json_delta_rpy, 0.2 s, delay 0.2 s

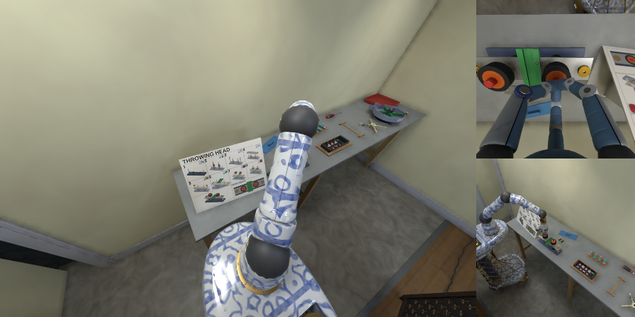R 411 -416 152, 1 0 -100, 50 86 0, 1, tips 0 -6 146, 8 5 147, -7 5 147. Base. Camera 8 114 803, 59 -32 -74, -48 -88 0

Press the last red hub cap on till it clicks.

{"arm": {"position": {"x": 0.8, "y": 0.2, "z": -0.3}, "grip": 0.00}}
